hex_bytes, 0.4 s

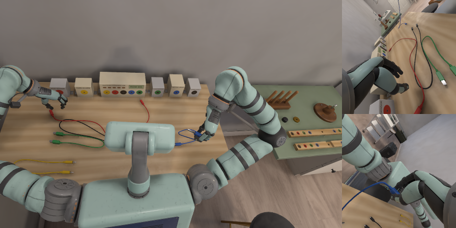R 201 546 305, -25 97 5, -19 0 -98, 9, tips 13 28 104, 18 50 105, 4 50 105. L -353 740 482, 0 100 0, -95 0 -32, 26, tips 12 -20 104, 17 -59 105, 3 -58 105. Base. Camera 1653, 16 81 56, 98 -19 0

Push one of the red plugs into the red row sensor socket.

7F8802801800800800FFF80080080080080080080080080077888584D7FF804772ACC800800800800800800800800800800800800
